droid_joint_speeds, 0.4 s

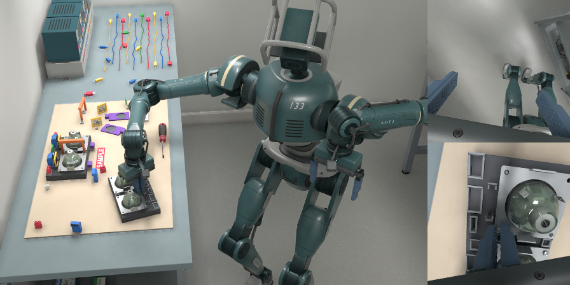R joints 70 57 -69 97 -100 95 -39, 474 -310 50, 0 0 -100, 98 -22 0, 7. L joints -13 128 36 105 131 -96 33, 365 316 323, 0 0 -100, 0 -100 0, 110. Torso joints 369. Base. Camera 1443 740 1339, -63 -48 -61, -60 80 -1

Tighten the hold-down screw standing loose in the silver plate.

[0.03, 0.01, -0.05, 0.00, 0.01, -0.03, 0.07, 0.80, 0.00, 0.00, 0.00, 0.01, 0.00, 0.00, 0.00, 0.00, 0.003, 0.000, 0.000, 0.000]
